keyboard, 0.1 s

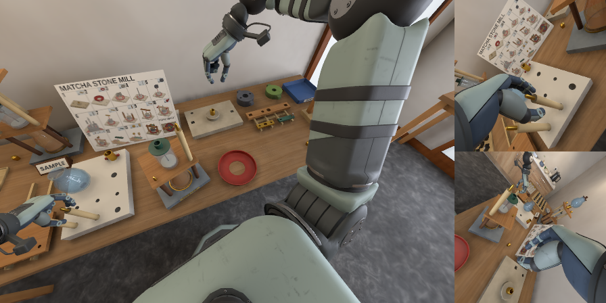R -30 267 429, 0 100 0, -96 0 -26, 10, tips 13 23 105, 13 55 105, 5 36 62, -8 34 55. L -471 470 88, 1 100 0, 13 0 -99, 34, tips 13 -17 104, 20 -63 105, 6 -63 105, -8 -34 55. Base. Head -32 57. Camera 628, 0 84 54, 100 0 0

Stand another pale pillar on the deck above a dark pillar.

R> x1 L> f4 z4
